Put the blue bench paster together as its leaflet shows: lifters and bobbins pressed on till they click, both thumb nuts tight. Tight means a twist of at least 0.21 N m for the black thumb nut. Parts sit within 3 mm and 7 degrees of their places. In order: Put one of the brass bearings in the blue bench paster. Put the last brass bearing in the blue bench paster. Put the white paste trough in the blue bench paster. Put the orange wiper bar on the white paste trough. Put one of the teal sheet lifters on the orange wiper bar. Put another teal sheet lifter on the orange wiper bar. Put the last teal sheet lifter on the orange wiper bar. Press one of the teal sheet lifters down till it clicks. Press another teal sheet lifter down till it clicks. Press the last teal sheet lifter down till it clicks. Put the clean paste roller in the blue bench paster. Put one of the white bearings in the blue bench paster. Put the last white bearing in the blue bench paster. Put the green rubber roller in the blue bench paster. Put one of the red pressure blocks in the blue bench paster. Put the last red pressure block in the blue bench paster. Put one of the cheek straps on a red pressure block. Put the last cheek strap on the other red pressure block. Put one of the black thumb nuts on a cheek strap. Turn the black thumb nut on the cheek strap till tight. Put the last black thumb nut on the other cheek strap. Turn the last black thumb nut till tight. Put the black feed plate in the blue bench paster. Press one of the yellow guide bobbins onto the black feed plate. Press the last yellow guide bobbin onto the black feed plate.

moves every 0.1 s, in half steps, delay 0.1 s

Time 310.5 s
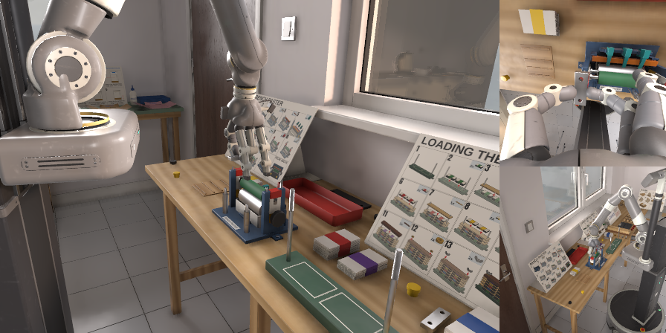C518 R493577493494599512549514414015t500478658i530595676m500515660r470595676e459428442

R500516500502500500500
R498516500
R500516500
R500516500
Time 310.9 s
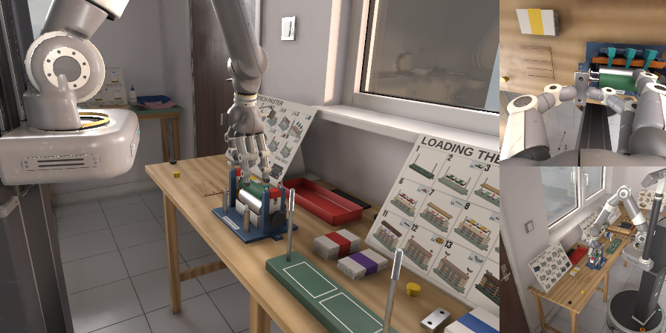C518 R493581493493599514549516414015t500478658i530595676m500515660r470595676e463430442

R500514500
R500508500
hold
hold
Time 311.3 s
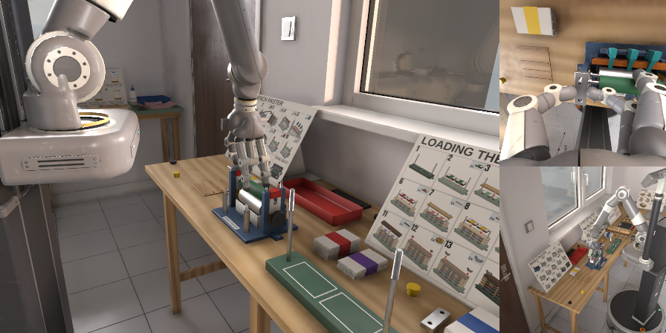C518 R493584493493599514549516414015t500478658i530595676m500515660r470595676e465431443

Rt500506497i500499500m500490495
Rt500502499m500496498
Rt500499500i500501500m500501500
Rt500498500i500501500m500502500
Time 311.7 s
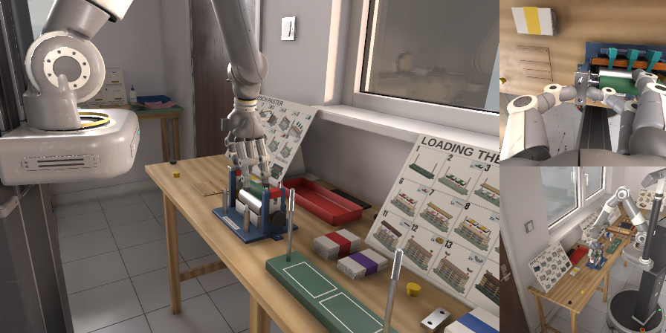C518 R493584493493599514549516414015t500477658i530594676m500515660r470595676e465431443

Rt500496500m500504500
Rt500495500m500505500
R500490500t500493500i500514492m500510500r500514492
R500476500t500495500i500517491r500517491
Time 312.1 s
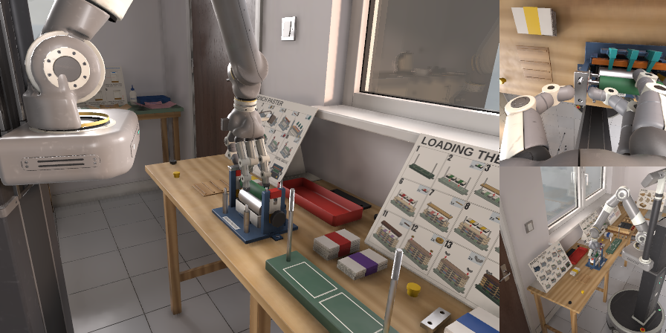C518 R493584493493599514549516414023t500474658i530596676m500520660r470595676e465431443

R500468498t500497500i500517490r500517490
R498466498t500499500i500515489r500515490
R500472500i500512490r500513490
R500482500i500510492r500510492
